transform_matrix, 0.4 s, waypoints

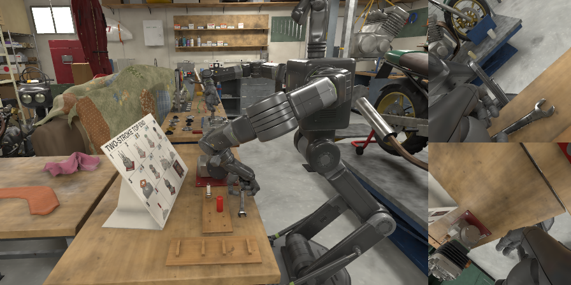R 411 -304 264, -26 97 0, 2 1 -100, 66, tips 15 6 124, 24 87 125, 6 88 126, -10 40 66, -21 39 59. L 293 250 27, 0 0 -100, 100 -6 0, 13, tips 17 -28 106, 17 -67 108, 6 -43 74, -10 -40 66, -21 -39 59. Base. Camera 364 1035 499, 3 -94 -33, -100 -3 -2
right matrix: 0.965 0.020 -0.261 0.411 0.261 0.006 0.965 -0.304 0.021 -1.000 0.001 0.264; gripper: 0.066; thumb: 0.015 0.006 0.124; index: 0.024 0.087 0.125; middle: 0.006 0.088 0.126; ring: -0.010 0.040 0.066; little: -0.021 0.039 0.059
left matrix: 0.059 0.998 -0.002 0.293 0.998 -0.059 0.002 0.250 0.002 -0.002 -1.000 0.027; gripper: 0.013; thumb: 0.017 -0.028 0.106; index: 0.017 -0.067 0.108; middle: 0.006 -0.043 0.074; ring: -0.010 -0.040 0.066; little: -0.021 -0.039 0.059
base: 0.000 0.000 0.000

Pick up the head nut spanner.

right matrix: 0.965 0.019 -0.261 0.411 0.261 0.007 0.965 -0.304 0.020 -1.000 0.002 0.264; thumb: 0.014 0.006 0.125; middle: 0.006 0.088 0.125; ring: -0.010 0.040 0.065
left matrix: 0.096 0.995 -0.018 0.295 0.995 -0.096 0.004 0.254 0.002 -0.018 -1.000 -0.005; thumb: 0.018 -0.027 0.106; middle: 0.006 -0.043 0.075
